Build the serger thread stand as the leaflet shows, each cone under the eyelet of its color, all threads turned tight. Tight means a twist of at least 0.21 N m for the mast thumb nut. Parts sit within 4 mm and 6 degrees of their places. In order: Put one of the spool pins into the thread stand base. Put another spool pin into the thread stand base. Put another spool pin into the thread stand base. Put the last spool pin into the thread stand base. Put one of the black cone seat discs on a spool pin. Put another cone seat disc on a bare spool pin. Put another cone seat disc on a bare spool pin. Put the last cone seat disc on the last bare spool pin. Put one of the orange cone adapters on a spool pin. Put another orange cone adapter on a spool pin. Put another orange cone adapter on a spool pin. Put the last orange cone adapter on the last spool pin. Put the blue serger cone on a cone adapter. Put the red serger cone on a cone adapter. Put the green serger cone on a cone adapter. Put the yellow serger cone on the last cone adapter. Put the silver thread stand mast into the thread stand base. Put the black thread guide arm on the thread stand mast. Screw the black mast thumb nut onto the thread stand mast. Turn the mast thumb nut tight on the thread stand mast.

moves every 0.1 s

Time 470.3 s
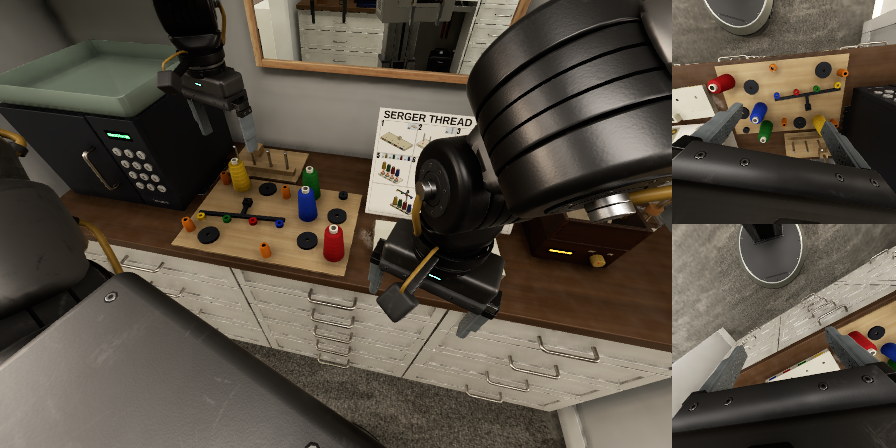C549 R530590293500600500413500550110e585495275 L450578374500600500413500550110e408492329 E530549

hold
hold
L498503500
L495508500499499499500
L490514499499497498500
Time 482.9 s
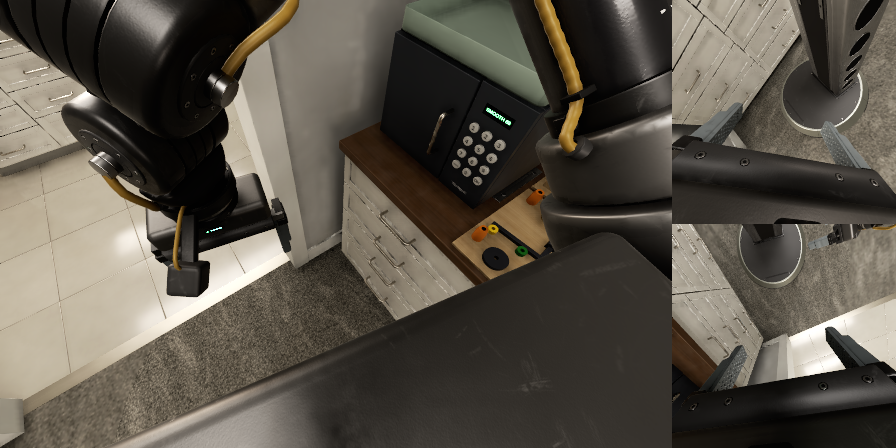C557 R472587292500600500407500462110e517492325 L452680232564575517461551423110e401617159 E478557

B517499439
B518499434
R501500501 L500500501 B520499431
B521498426
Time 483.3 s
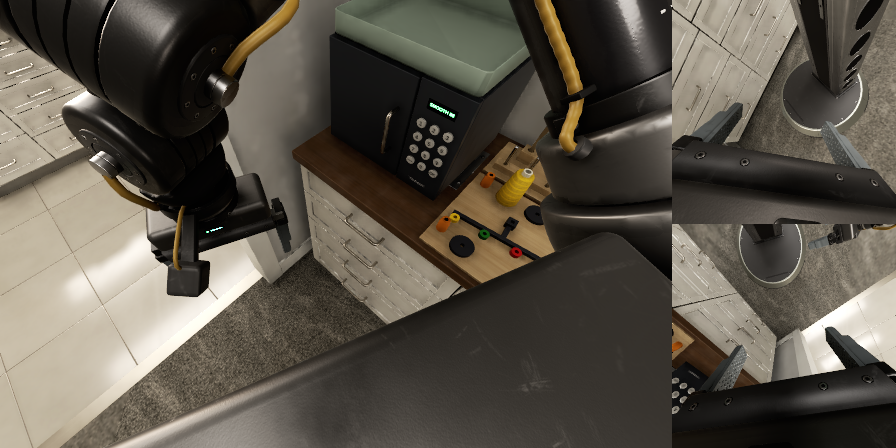C557 R472587292500600500407500462110e519492325 L452680232565575517461551423110e399617162 E478557

B521498423
B522498422
R501500500 L501500500 B523498420
B523498419
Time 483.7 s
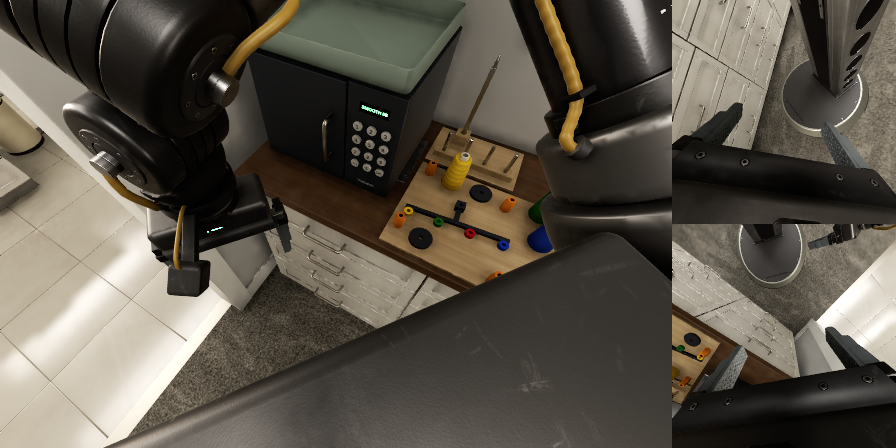C557 R472587292500600500407500462110e517492324 L452680232565575517461551423110e402617157 E478557

B523498418
B523498419
B523498420
B523498419
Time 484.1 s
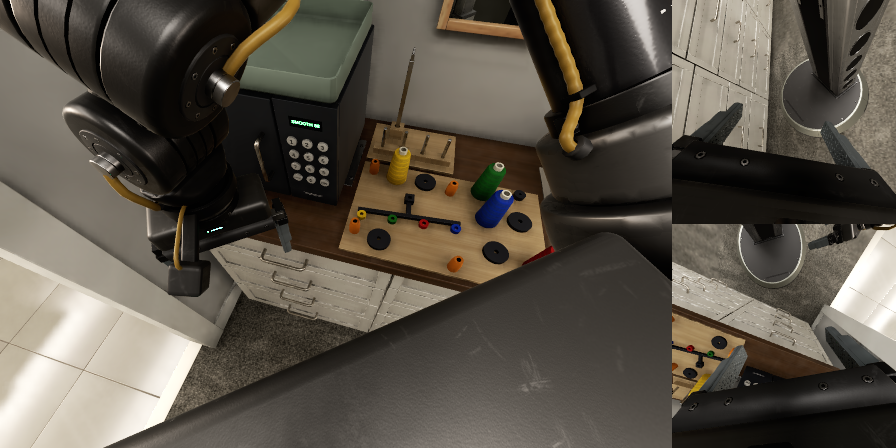C557 R472587292500600500407500462110e517492325 L452680232565575517461551423110e402617158 E478557

B522498422
B521498425
B521498427
B519498431
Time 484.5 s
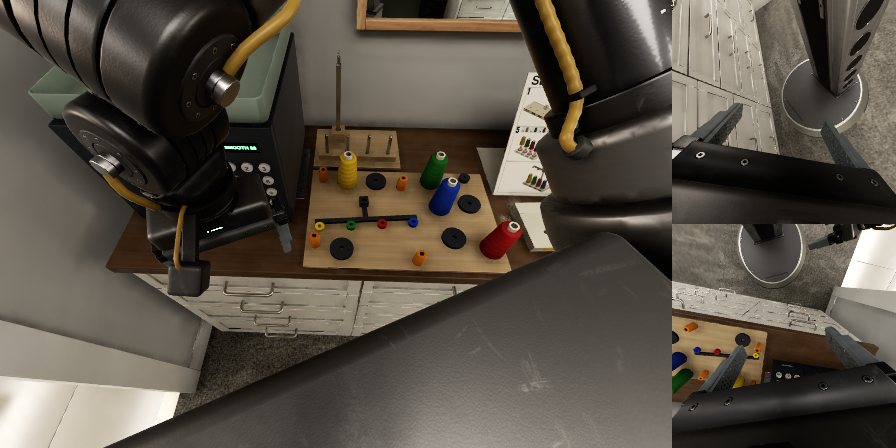C557 R472587292500600500407500462110e517492324 L452680232565575517461551423110e401617158 E478557

B518498435
B517498439
B515499446
B514499451
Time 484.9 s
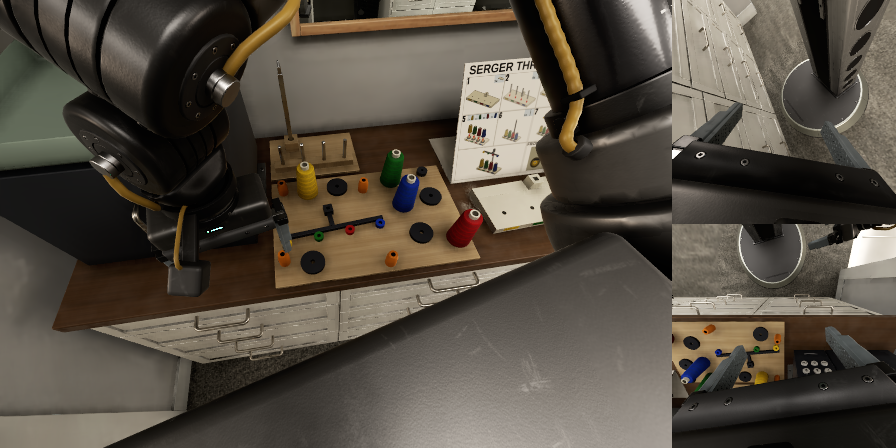C557 R472587292500600500407500462110e518492324 L452680232565575517461551423110e400617159 E478557

B512499456
B511499461
B509499468
B507499474
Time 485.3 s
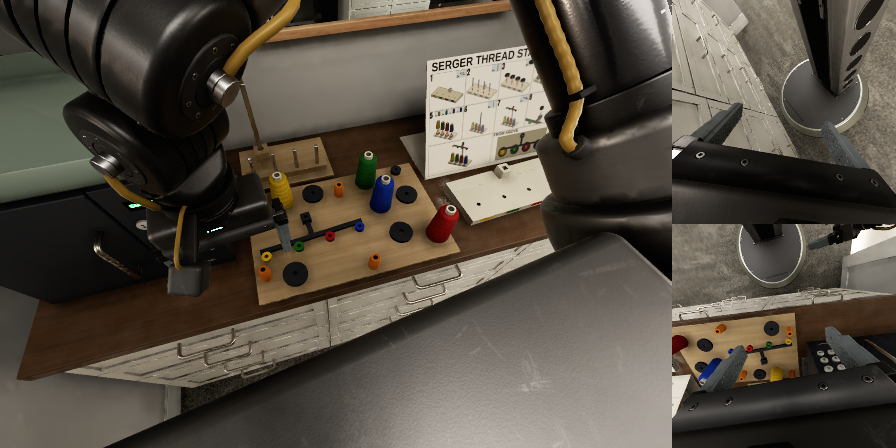C557 R472587292500600500407500462110e518492325 L452680232565575517461551423110e400617160 E478557

B504499481
B503499488
L500500498
R499500499 L500500499
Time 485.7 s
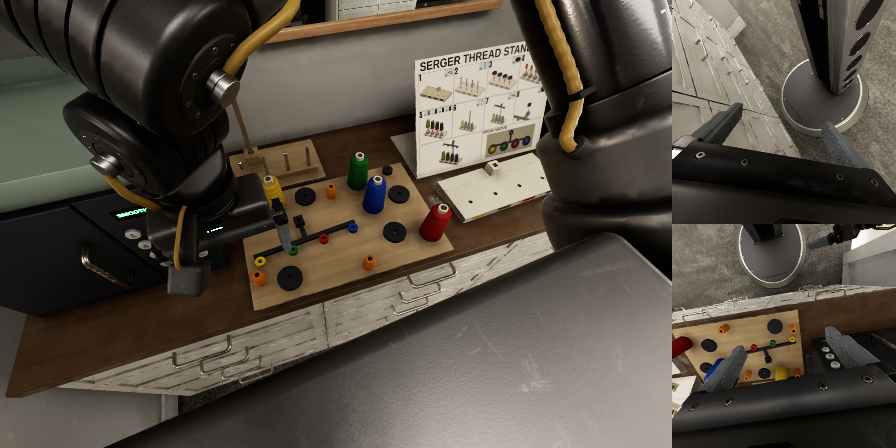C557 R472587292500600500407500462110e519492325 L452680232565575517461551423110e399617162 E478557

hold
hold
hold
L500499500 B500500500
R500495500e500495500 L500495500e500495500
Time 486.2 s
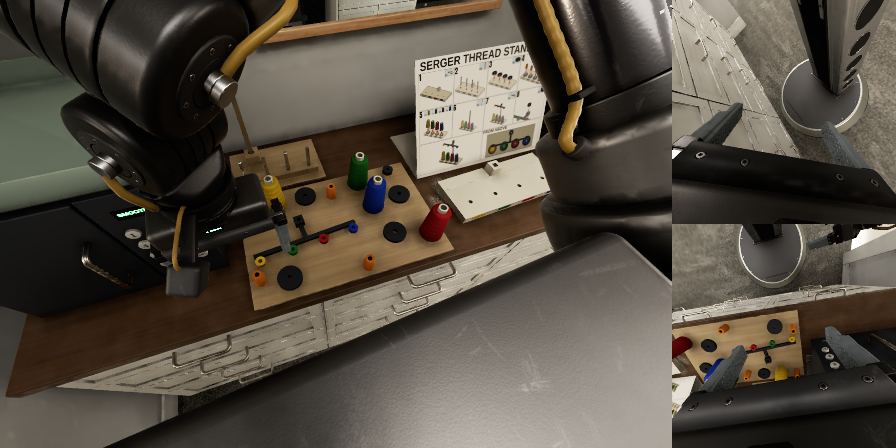C557 R471587292500600500407500462110e519492325 L452680232565575517461551423110e399617162 E478557

R500488500e500488500 L500488500e500488500
R500479500e501480500 L500480500e500481500
R501474500e502476499 L500474500e498477500
R501472500e502474499 L501472500e497476500
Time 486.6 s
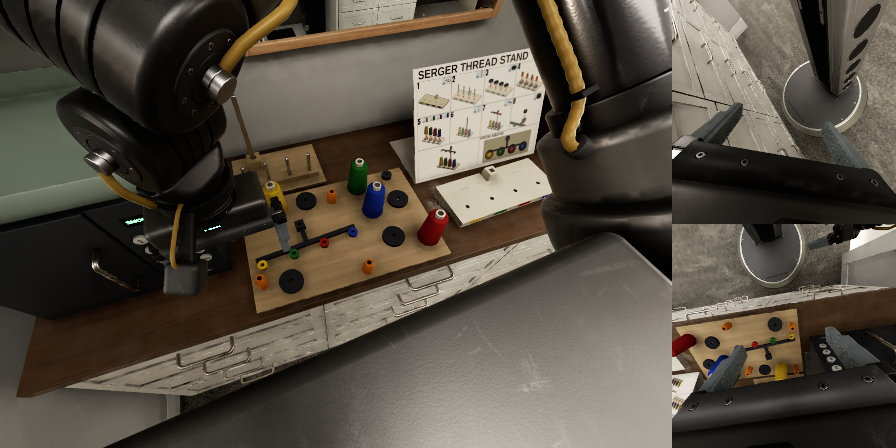C557 R471586292500600500407500462110e520492325 L452679232565575517461551423110e399617162 E478557

R500476500e501477500 L501476500e499477500
R500478500e500478500 L500478500e500478500
R500478500e500478500 L500478500e500478500
R500479500e500478500 L500479500e500478500
